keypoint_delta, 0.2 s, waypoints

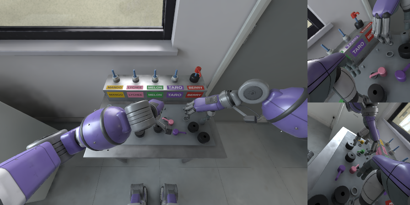R 196 442 227, 0 100 1, -97 0 23, 57, tips 15 11 125, 21 83 125, 4 83 126, -12 84 122. L 16 450 230, 0 100 0, -35 0 -94, 58, tips 15 -10 124, 21 -83 125, 4 -83 125, -12 -84 121. Base. Head 0 55. Camera 546, 0 82 57, 100 0 0

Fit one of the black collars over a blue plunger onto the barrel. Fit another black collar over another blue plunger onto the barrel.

R504514486506500502495500497t500500500i500501500m500499500r500500500 L509507484499501495501501504t500500500i500500500m500500500r500500500 B500500500 E500500
